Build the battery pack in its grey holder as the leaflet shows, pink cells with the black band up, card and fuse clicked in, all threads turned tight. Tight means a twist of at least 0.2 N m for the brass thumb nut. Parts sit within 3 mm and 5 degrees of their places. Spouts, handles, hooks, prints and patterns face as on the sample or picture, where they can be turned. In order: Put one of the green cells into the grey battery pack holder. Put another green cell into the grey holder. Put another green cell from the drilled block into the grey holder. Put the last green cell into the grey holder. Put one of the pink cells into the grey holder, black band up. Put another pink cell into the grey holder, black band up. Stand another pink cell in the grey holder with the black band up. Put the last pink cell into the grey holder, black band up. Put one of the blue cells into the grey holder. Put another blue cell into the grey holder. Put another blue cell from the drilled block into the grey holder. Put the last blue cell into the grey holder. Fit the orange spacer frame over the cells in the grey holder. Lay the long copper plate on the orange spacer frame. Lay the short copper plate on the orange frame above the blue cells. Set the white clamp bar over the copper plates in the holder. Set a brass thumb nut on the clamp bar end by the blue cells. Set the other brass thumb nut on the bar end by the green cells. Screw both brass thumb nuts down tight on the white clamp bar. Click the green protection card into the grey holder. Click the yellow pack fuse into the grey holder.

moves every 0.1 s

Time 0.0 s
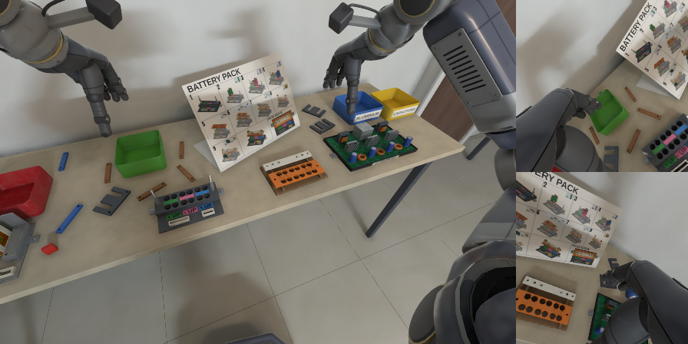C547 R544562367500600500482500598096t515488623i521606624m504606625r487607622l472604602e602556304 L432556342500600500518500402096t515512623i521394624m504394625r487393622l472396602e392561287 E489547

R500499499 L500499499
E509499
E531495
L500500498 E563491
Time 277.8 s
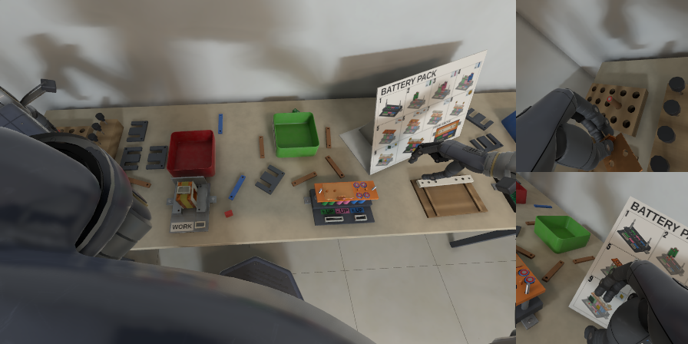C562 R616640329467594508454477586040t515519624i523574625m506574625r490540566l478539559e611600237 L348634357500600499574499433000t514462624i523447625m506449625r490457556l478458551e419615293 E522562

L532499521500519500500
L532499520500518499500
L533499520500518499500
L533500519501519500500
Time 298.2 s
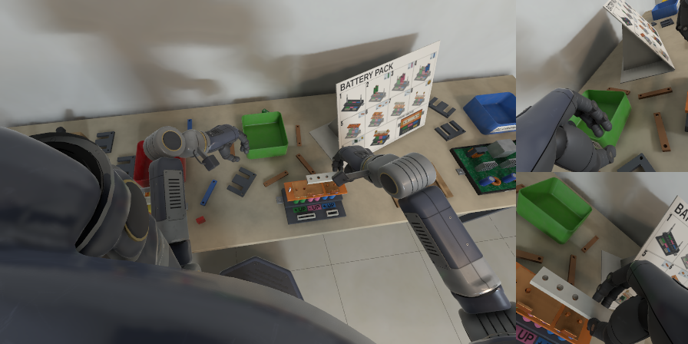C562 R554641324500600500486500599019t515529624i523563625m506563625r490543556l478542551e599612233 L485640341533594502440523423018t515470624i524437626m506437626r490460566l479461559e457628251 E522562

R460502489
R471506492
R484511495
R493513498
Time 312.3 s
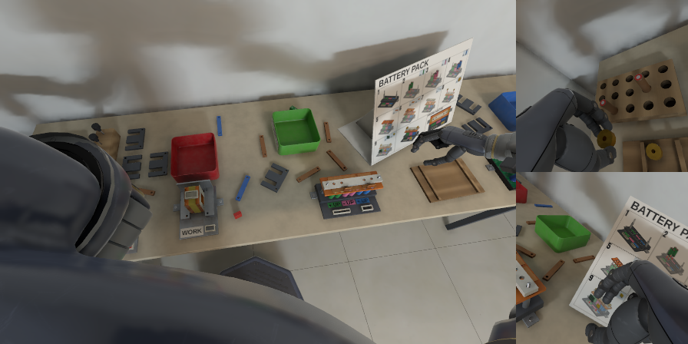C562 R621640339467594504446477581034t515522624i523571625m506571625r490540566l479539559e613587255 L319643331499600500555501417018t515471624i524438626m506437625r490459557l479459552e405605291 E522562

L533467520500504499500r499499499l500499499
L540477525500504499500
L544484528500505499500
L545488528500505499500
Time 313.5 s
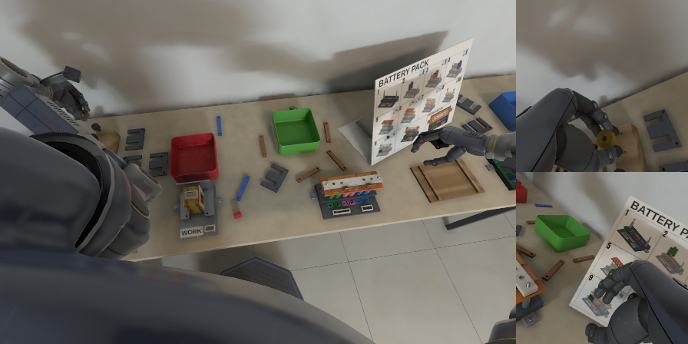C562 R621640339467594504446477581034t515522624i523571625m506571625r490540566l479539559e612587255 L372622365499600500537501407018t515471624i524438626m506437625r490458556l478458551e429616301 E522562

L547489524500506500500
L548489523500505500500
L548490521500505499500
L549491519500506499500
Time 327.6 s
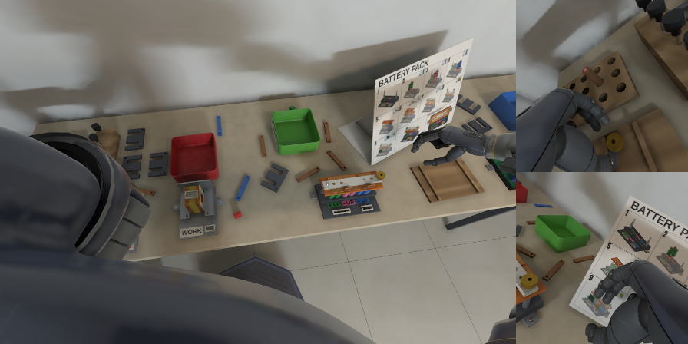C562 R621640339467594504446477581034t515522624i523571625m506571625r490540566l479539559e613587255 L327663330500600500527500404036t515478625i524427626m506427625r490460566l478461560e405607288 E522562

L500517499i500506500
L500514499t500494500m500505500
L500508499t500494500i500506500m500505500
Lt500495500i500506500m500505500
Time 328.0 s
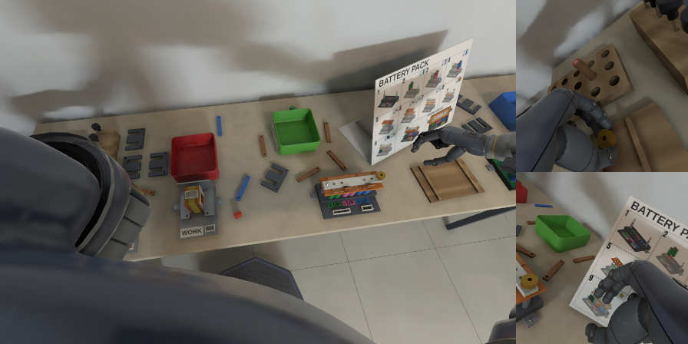C562 R621640339467594504446477581034t515522624i523571625m506571625r490540566l479539559e613587255 L328670330500600500527500404021t515471625i524435626m506434626r490460566l478461560e405606288 E522562

Lt500495500i500506500m500505500
L501499499t500498499i500502499m500501499
Lt500493498i499502499m500502499r500500499l501499499
Lt501488496i499504498m500504498r500500497l501500497
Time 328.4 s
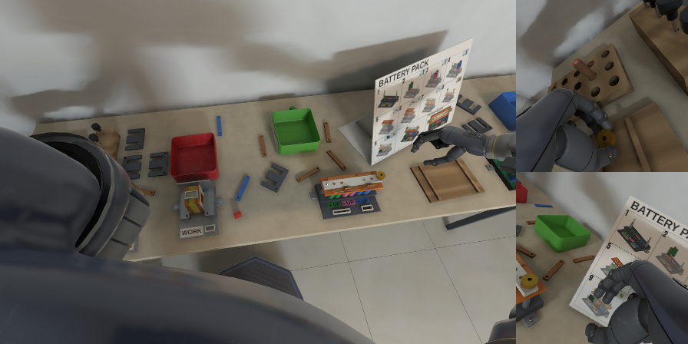C562 R621640339467594504446477581034t515522624i523571625m506571625r490540566l479539559e613587255 L328670331500600500527500404019t515470625i524436625m506435626r490460566l479461559e405607288 E522562

Lt501487496i499505498m500506498
Lr500500497l501500497
Li499506499r500500497l501500497
hold
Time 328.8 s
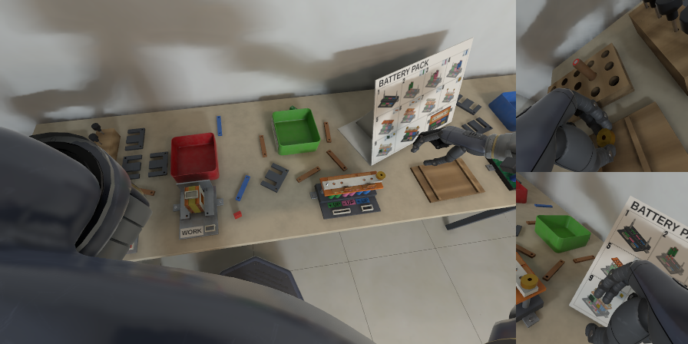C562 R621640339467594504446477581034t515522624i523571625m506571625r490540566l479539559e613587255 L328670331500600500527500404018t515468624i524436625m506435626r490460562l479461555e405607288 E522562

R499500498 L500497499r500500497l500500498
R493500493500504500500 L500488499m500507497r500500497l500500498
R486500487500508500500 L500477499
R478500482500511500500 L501467498i499506498r500499497l500499498
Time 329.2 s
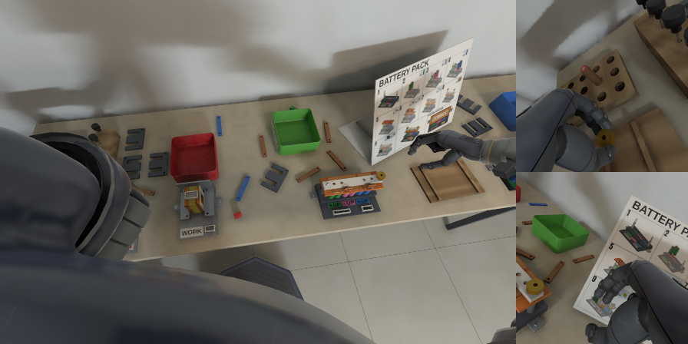C562 R616640336468594507453478586034t515522624i523571625m506571625r490540566l479539559e613592246 L327663330500600500527500404018t515469624i524437626m507435625r490460559l479461553e406607288 E522562

R473499479500513500500 L503460498
R469499477501515500500e488527449 L508456499500502499500
R465499475501517500500e481526448 L515453500500504499500
R462499474500518501500e474526452 L524453501500506500500m499506498r500499499l500499499
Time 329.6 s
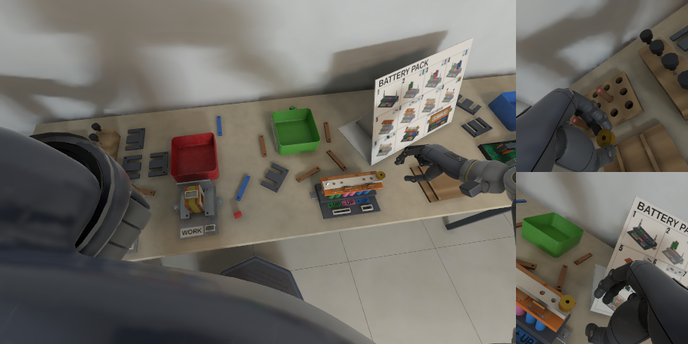C562 R602641326471595515475478594034t515522624i523571625m506571625r490540566l479539559e608605224 L332643331500600500524500403018t515469624i524437625m507436625r490459557l479460552e407608290 E522562

R463498475500517501500e470524458 L533458501500508500500
R470498479501514500500e471519469 L540462501500509499500
R479498486501510500500 L544465501500510499500r499498499l500499500
R488499492500505501500 L545468502500511499500
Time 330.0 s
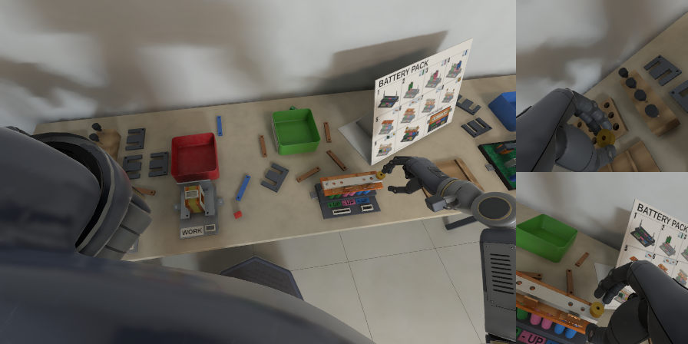C562 R591640319474594521494477597034t515522624i523571625m506571625r490540566l479539559e595614209 L350627332499600500510500401018t515469624i524437625m506436625r490458556l478459551e413612292 E522562

R496500496 L546470502500511499500
L544473501500510499500
R501500498500500500500 L539477501500509499500
L534480501500509499500e499505488
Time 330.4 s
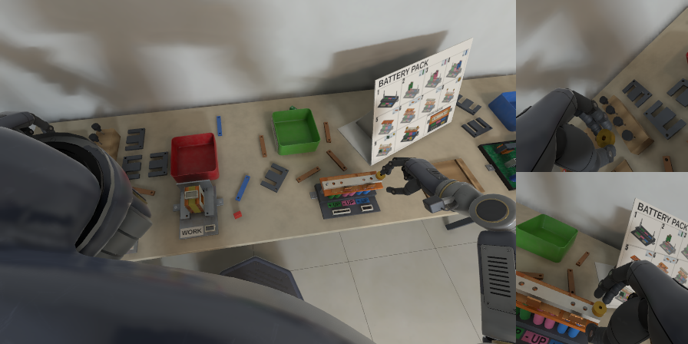C562 R590640319474594521495477597034t515522624i523571625m506571625r490540566l479539559e593614208 L368616333499600500496500400018t515469624i524437625m506436625r490457556l478458551e418614293 E522562

L535481500500509499500e489507466
L540481500500510499500e486505459
L545481501501511499500e487501464
L549482501501511499500e488498471
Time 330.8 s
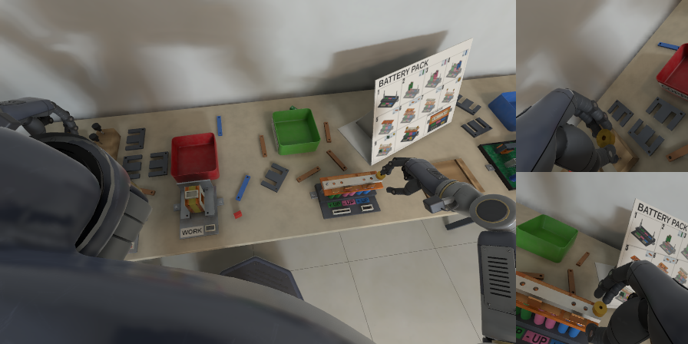C562 R590640319474594521495477597034t515522624i523571625m506571625r490540566l479539559e594614208 L386607333499600500480500402018t515469624i524437625m506436625r490457556l478458551e413616279 E522562

L552483502500512498500e489496479
L554485502500513498500e491495487
L554488501500513499500e494496493
L554490501500513499500e496497500
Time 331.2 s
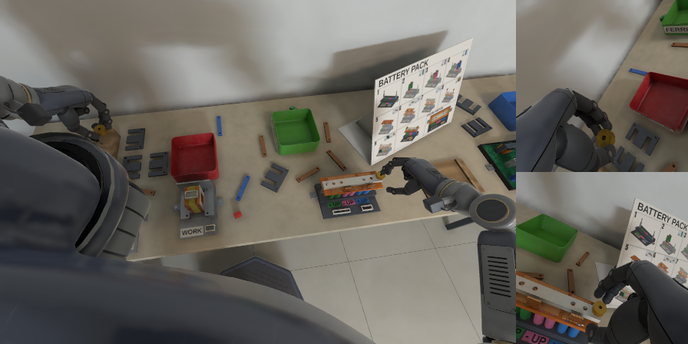C562 R590640319474594521495477597034t515522624i523571625m506571625r490540566l479539559e594614208 L410602334499600500462499408018t515469624i524437625m506436625r490457556l478458551e409614272 E522562

L554492502500513499500e499499506
L554495502501513499500e500499508
L555499502501513499500e502500509
L555502502500513499500e505502513
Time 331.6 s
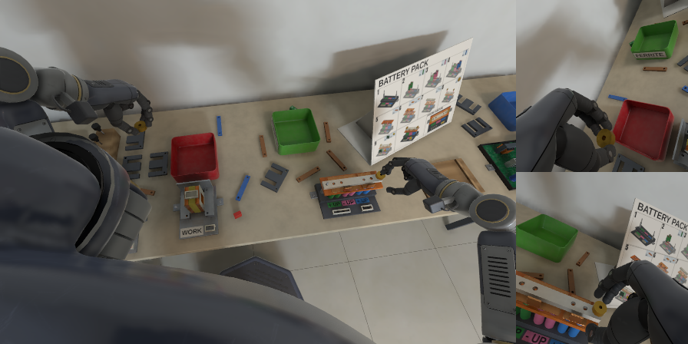C562 R590640319474594521495477597034t515522624i523571625m506571625r490540566l479539559e593614208 L434600335499600500444499417018t515469624i524437625m506436625r490457556l478458551e409614276 E522562

L554504502500512499500e505501514
L553506502500512499500e501499511
L553509501500513499500e499497511
L552512501500513499500e499497512
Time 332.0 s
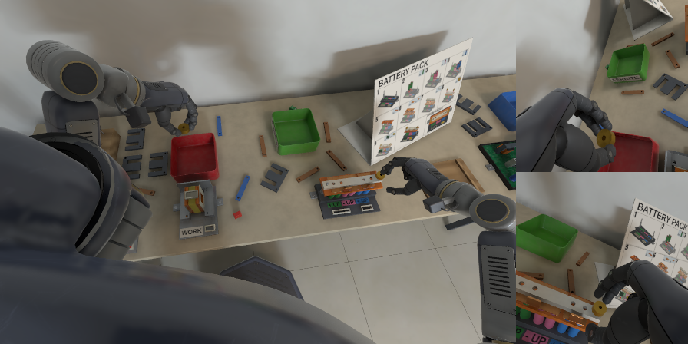C562 R590640319474594521495477597034t515522624i523571625m506571625r490540566l479539559e593614208 L458604336499600499429499429018t515469624i524437625m506436625r490457556l478458551e410613282 E522562

L552515502501512499500e505500514
L551518502501512499500e513504515
L551520502500512499500e516505517
L550521502500511499500
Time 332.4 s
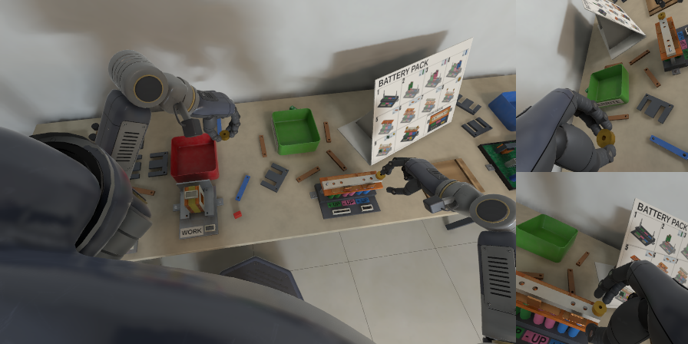C562 R590640319474594521495477597034t515522624i523571625m506571625r490540566l479539559e593614208 L480612337500600499417499444018t515469624i524437625m506436625r490457556l478458551e414613289 E522562

L549523502501511500500
R499499499 L547525502501511500500
L546527502501511499500e522507511
L546529503501511499500e523507510
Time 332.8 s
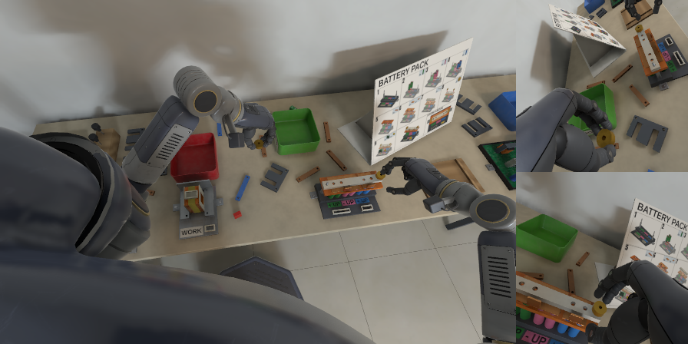C562 R590640319474594521495477597034t515522624i523571625m506571625r490540566l479539559e593614208 L502623338500600500409500458018t515469624i524437625m506436625r490457556l478458551e422616295 E522562

L544530503500510500500e520503512
L541530502500509500500e518501512
L535526502501508499500e515500511
L525519502501506499500
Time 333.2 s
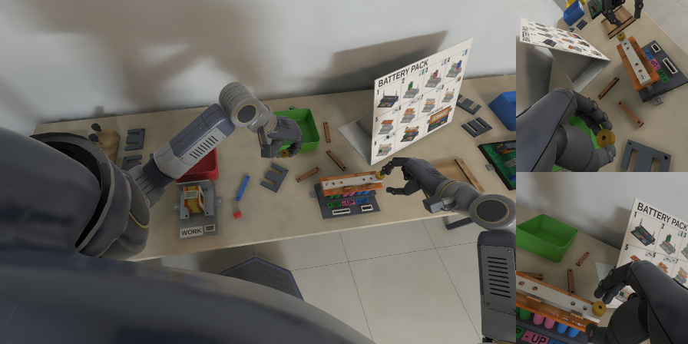C562 R590640318474594521495477597034t515522624i523571625m506571625r490540566l479539559e593614208 L519636338499600499404499471018t515469624i524437625m506436625r490457556l478458551e430616301 E522562

L514511502501503499500
L504505501
hold
hold
